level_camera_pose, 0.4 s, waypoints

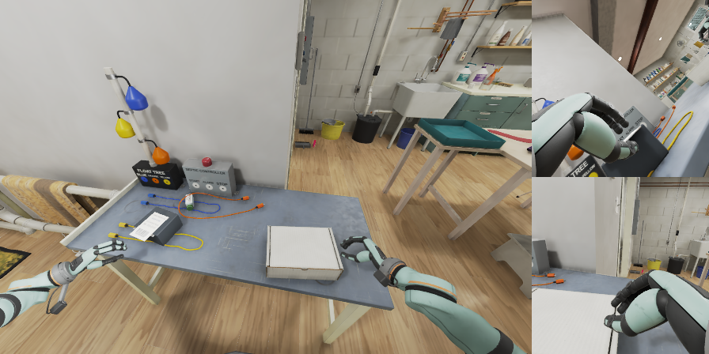R 235 503 281, -62 70 34, 31 -18 93, 13, tips 13 27 105, 17 52 105, 4 52 105. L -486 563 307, 59 59 55, -43 81 -40, 22, tips 13 -22 105, 18 -57 105, 4 -57 106. Base. Camera 646, 0 62 78, 100 0 0
R559626320438570534531482593013t500500500i500500500m500500500 L378641327559559555457581460022t500500500i500500500m500500500 B500500500

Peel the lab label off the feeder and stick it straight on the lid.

R560626320438570534531482593013t499500500 L379640327559559555457581460022 B491530467
